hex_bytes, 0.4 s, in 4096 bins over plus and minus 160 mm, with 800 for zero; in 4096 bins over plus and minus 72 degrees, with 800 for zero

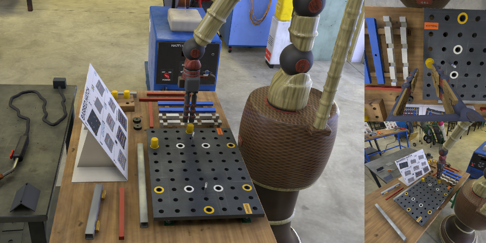R 79 817 1395, -1 100 -1, 19 0 -98, 38. Base. Camera 933, 4 52 85, 100 -7 0

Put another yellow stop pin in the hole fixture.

568455794800800800B59800800800
